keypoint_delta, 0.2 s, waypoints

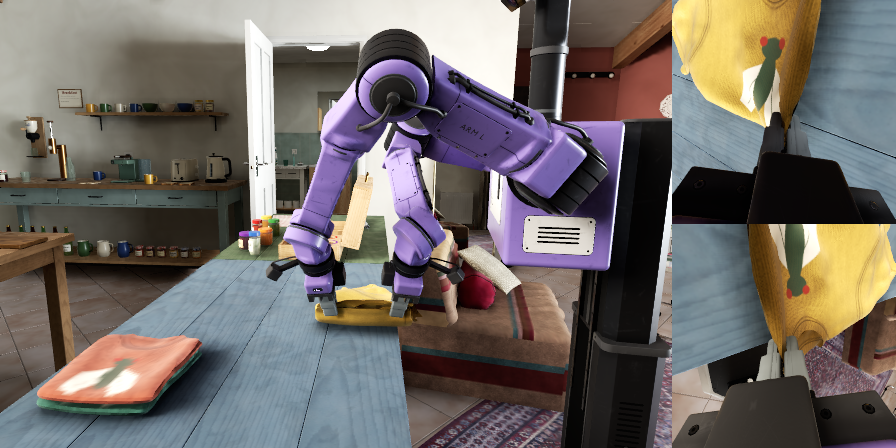R 127 341 872, -9 87 49, 7 -48 87, 7. L -10 344 883, 18 87 46, -7 48 -87, 7. Base. Camera 1197, 0 19 98, 100 0 0

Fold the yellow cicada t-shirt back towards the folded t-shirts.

R499516487499498501499503494 L498516487501498501500503493 B500500500
